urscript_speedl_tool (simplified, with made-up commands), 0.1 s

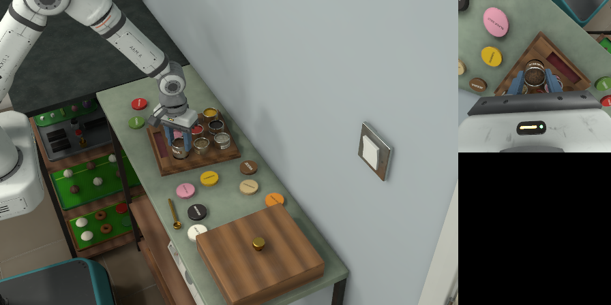R -182 1116 1229, 1 100 0, -89 1 46, 43. Base. Camera 1186, -3 68 73, 100 4 0

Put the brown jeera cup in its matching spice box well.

speedl(in_tool([-0.002, -0.001, 0.055, 0.00, 0.00, 0.00]), a=5)
rq_move(181)
set_base([0.000, 0.000, 0.00])
